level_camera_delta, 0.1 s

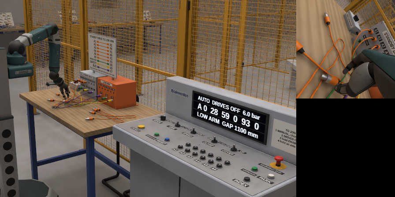R -644 926 3169, 24 97 -6, 30 -2 95, 18, tips 15 24 125, 15 70 125, 6 43 74. Base. Camera 1824, 0 28 96, 100 -2 0

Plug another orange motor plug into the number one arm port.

R495511498496481485501t500500500i500500500m500500500 B500500500
